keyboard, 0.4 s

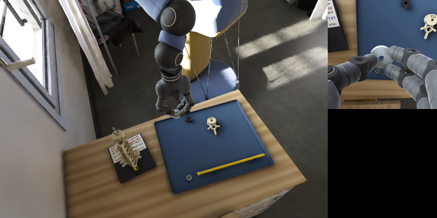R -30 663 467, 1 100 0, 97 -1 24, 11, tips 0 -18 176, 15 16 178, -15 15 179. Base. Camera 935, -9 81 58, 99 11 0

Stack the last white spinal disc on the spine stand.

> a85 r58 s59 e1 x11
